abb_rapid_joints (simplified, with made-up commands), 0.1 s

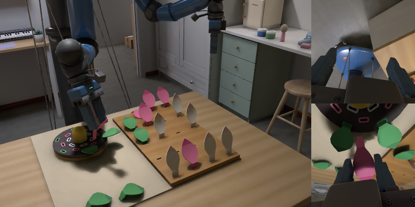R joints 74 -3 115 16 -96 125, 245 -566 121, 33 -17 -93, 26 96 -8, 40. L joints -22 32 82 0 -113 21, 571 23 191, 0 0 -100, 0 -100 0, 94. Torso joints 747. Base. Camera 581 -1303 581, -18 87 -45, 98 19 -3
T_ROB_R: MoveAbsJ [73.7,-3.2,114.8,15.6,-96.0,124.6], v10, fine, tool0;
T_ROB_R: g_MoveTo 39.9;
T_ROB_L: MoveAbsJ [-21.5,31.6,81.8,-0.1,-113.4,21.5], v10, fine, tool0;
T_ROB_L: g_MoveTo 94.0;
Set_torso [746.7];
Set_base [0.0,0.0,0.0];

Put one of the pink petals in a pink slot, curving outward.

T_ROB_R: MoveAbsJ [79.4,-6.1,113.4,22.2,-93.1,124.2], v300, fine, tool0;
T_ROB_R: g_MoveTo 36.7;
T_ROB_L: MoveAbsJ [-21.5,31.7,81.6,-0.1,-113.3,21.5], v10, fine, tool0;
Set_base [0.0,-0.1,0.0];
